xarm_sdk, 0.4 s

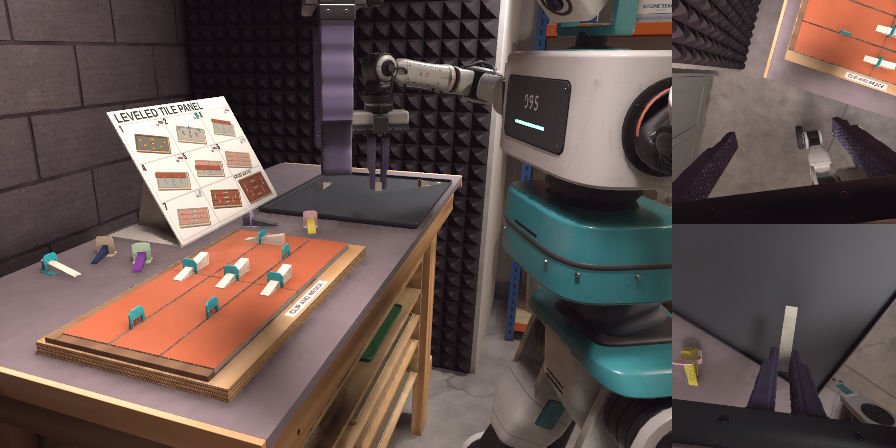R 303 -435 985, -1 -1 -100, -100 0 1, 14. L 458 268 1192, 0 0 -100, 0 -100 0, 128. Base. Camera 490 768 1277, -7 -95 -31, -100 8 -1
right.set_servo_cartesian([303.3, -435.1, 984.7, 179.5, -0.4, -90.2])
right.set_gripper_position(93)
left.set_servo_cartesian([457.6, 267.7, 1191.9, -180.0, -0.1, 0.1])
left.set_gripper_position(850)
base.move(0.0, 0.0, 0.0)

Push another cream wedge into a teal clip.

right.set_servo_cartesian([357.8, -340.2, 985.0, 180.0, 0.1, -71.2])
right.set_gripper_position(0)
left.set_servo_cartesian([457.6, 267.6, 1192.0, -180.0, -0.1, 0.1])
base.move(0.0, -0.1, 0.0)
